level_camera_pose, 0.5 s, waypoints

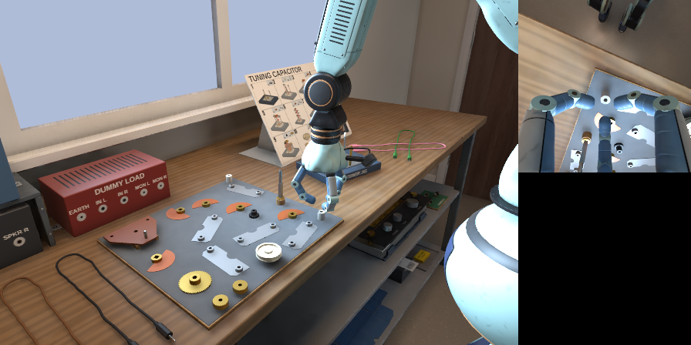R 129 388 695, 0 100 0, -77 0 -64, 30, tips 0 -24 133, 19 12 133, -19 12 133. Base. Camera 1234, -1 40 91, 100 3 0
R532597424500600500423500436030t500500500i500500500m500500500 B500500500

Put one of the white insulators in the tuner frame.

R532600424500600500423500436030t500501500
